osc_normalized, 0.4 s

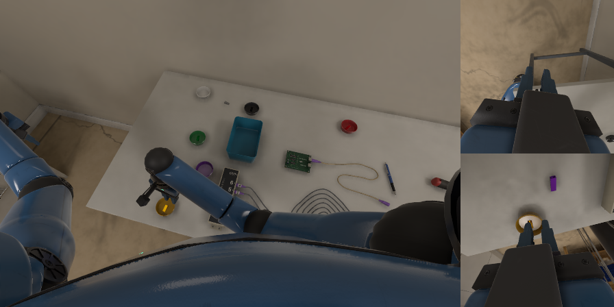R 330 175 68, -14 9 -99, -50 -87 -1, 19. L 525 621 181, 8 7 -99, 80 -60 2, 19. Base. Head -6 62. Camera 94 -6 802, 47 -5 -88, -10 -99 0

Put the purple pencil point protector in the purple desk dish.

[0.143, -0.327, -0.042, -0.055, -0.101, 0.060, 0.60, 0.000, 0.000, 0.000, 0.000, 0.000, 0.000, 0.60, 0.000, 0.000, 0.000, 0.000, 0.000]
